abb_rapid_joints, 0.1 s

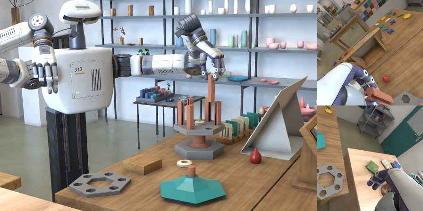R joints 126 69 -91 123 -97 100 -109, 452 -312 319, 0 0 -100, 93 -36 0, 67, tips 15 6 124, 24 88 125, 7 88 126, -10 41 66, -21 39 59. L joints 91 41 -57 92 57 -104 52, 623 253 311, 0 0 -100, -97 -26 0, 21, tips 16 -28 124, 24 -64 125, 6 -64 125, -10 -42 56, -22 -42 51. Torso joints 614. Base. Camera 1775 -895 547, -77 60 -21, 62 79 -2
T_ROB_R: MoveAbsJ [126.3,69.1,-90.8,123.1,-96.7,100.2,-109.3], vmax, fine, tool0;
T_ROB_R: g_MoveTo 67.4;
T_ROB_R: Set_thumb [14.8,5.7,124.1];
T_ROB_R: Set_index [23.9,88.3,125.2];
T_ROB_R: Set_middle [6.5,87.9,125.6];
T_ROB_R: Set_ring [-9.5,40.5,65.6];
T_ROB_R: Set_little [-20.9,38.8,59.5];
T_ROB_L: MoveAbsJ [90.9,41.3,-57.0,92.0,57.4,-104.0,51.9], vmax, fine, tool0;
T_ROB_L: g_MoveTo 20.8;
T_ROB_L: Set_thumb [15.8,-27.9,124.1];
T_ROB_L: Set_index [24.0,-63.6,125.3];
T_ROB_L: Set_middle [5.8,-63.8,125.0];
T_ROB_L: Set_ring [-9.9,-42.1,56.1];
T_ROB_L: Set_little [-21.8,-41.8,50.6];
Set_torso [613.8];
Set_base [0.0,0.0,0.0];

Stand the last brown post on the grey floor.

T_ROB_R: MoveAbsJ [126.6,68.8,-90.6,122.8,-96.4,100.6,-109.4], vmax, fine, tool0;
T_ROB_R: g_MoveTo 67.7;
T_ROB_R: Set_thumb [14.9,5.5,124.1];
T_ROB_R: Set_index [23.9,88.5,125.2];
T_ROB_R: Set_middle [6.5,87.9,125.2];
T_ROB_R: Set_ring [-9.6,40.6,65.6];
T_ROB_R: Set_little [-20.6,38.7,59.5];
T_ROB_L: MoveAbsJ [87.5,38.8,-59.7,92.7,53.5,-101.8,57.8], vmax, fine, tool0;
T_ROB_L: g_MoveTo 5.9;
T_ROB_L: Set_thumb [17.2,-41.6,120.3];
T_ROB_L: Set_index [22.9,-56.9,123.4];
T_ROB_L: Set_middle [5.6,-57.3,122.5];
T_ROB_L: Set_ring [-10.1,-42.3,56.0];
T_ROB_L: Set_little [-21.5,-41.8,50.5];
Set_torso [611.0];
